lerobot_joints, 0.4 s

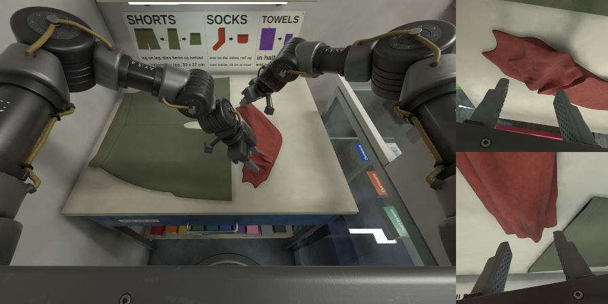R joints 95 12 -118 68 -37 -2 120, 736 -83 194, 47 28 -84, -51 86 0, 52. L joints 97 7 -116 103 -32 2 -90, 455 -84 194, -5 -54 -84, 100 -10 0, 56. Torso joints 676. Base. Head 0 54. Camera 123 0 700, 58 0 -81, 0 -100 0
{"right_j1.pos": 94.9, "right_j2.pos": 12.4, "right_j3.pos": -117.9, "right_j4.pos": 68.4, "right_j5.pos": -37.5, "right_j6.pos": -2.3, "right_j7.pos": 120.3, "right_grip.pos": 47, "left_j1.pos": 97.2, "left_j2.pos": 7.3, "left_j3.pos": -115.6, "left_j4.pos": 102.6, "left_j5.pos": -31.6, "left_j6.pos": 2.3, "left_j7.pos": -90.4, "left_grip.pos": 51, "t1.pos": 675.5, "forward.pos": 0.0, "left.pos": 0.0, "turn_left.pos": 0.0, "pan.pos": 0.0, "tilt.pos": 54.5}

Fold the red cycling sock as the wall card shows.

{"right_j1.pos": 101.6, "right_j2.pos": 18.1, "right_j3.pos": -118.9, "right_j4.pos": 79.1, "right_j5.pos": -42.6, "right_j6.pos": 0.0, "right_j7.pos": 121.3, "right_grip.pos": 47, "left_j1.pos": 104.6, "left_j2.pos": 8.9, "left_j3.pos": -116.5, "left_j4.pos": 106.5, "left_j5.pos": -37.5, "left_j6.pos": 7.1, "left_j7.pos": -91.5, "left_grip.pos": 51, "t1.pos": 676.0, "forward.pos": 0.0, "left.pos": 0.0, "turn_left.pos": 0.0, "pan.pos": 0.1, "tilt.pos": 54.5}
